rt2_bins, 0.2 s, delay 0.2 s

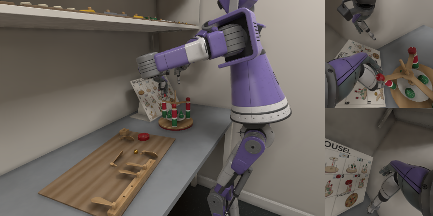R 489 -261 251, 27 -33 -91, 58 -70 42, 96, tips 15 -12 123, 21 106 124, 4 106 125, -13 107 122. L 461 -29 185, 0 -1 -100, -25 97 -1, 20, tips 15 -29 124, 24 -63 125, 6 -65 125, -10 -42 56. Base. Camera -171 945 501, 52 -79 -33, -84 -54 -4

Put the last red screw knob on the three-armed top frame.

0 128 128 128 128 128 128 0 128 128 128 128 128 128 128 128 128 128 128 128 128 127 127 129 128 128 241 128 128 128 128 128 128 128 128 128 128 128 128 128 128 128
